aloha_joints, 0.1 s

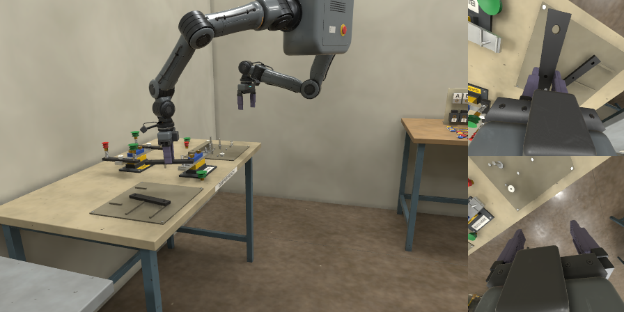R joints 12 -5 -21 100 -1 -113 23, 456 -77 269, 0 0 -100, 0 -100 0, 94. L joints 58 76 -102 81 -45 1 -48, 338 564 142, 1 -5 -100, -60 80 -4, 29. Torso joints 704. Base. Camera -776 1402 544, 64 -71 -28, -75 -66 -3
[1.006, 1.330, -1.781, 1.420, -0.785, 0.020, -0.829, 0.31, 0.201, -0.088, -0.368, 1.748, -0.023, -1.967, 0.399, 1.00, 0.704, 0.000, 0.000, 0.000]

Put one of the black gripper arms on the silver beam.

[1.033, 1.247, -1.789, 1.448, -0.809, -0.046, -0.815, 0.17, 0.201, -0.088, -0.368, 1.749, -0.023, -1.968, 0.399, 1.00, 0.704, 0.000, 0.000, -0.001]
